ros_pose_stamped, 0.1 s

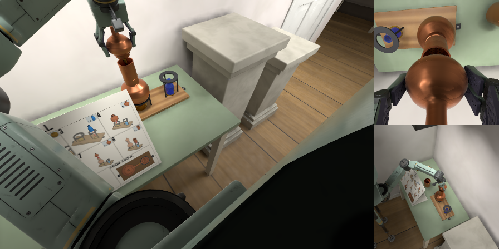R 782 -166 314, 30 -3 -95, 10 100 0, 81. Base. Camera 216 -43 587, 48 -35 -81, -58 -81 0
pose: {position: {x: 0.7824, y: -0.1665, z: 0.3139}, orientation: {x: 0.047, y: 0.987, z: -0.007, w: 0.152}}
gripper: {position: 0.0815}
base: {forward: 0.0000, left: 0.0000, turn_left: 0.000}

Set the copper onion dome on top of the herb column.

pose: {position: {x: 0.7810, y: -0.1673, z: 0.3094}, orientation: {x: 0.048, y: 0.987, z: -0.007, w: 0.151}}
gripper: {position: 0.0720}
base: {forward: 0.0001, left: -0.0001, turn_left: 0.000}
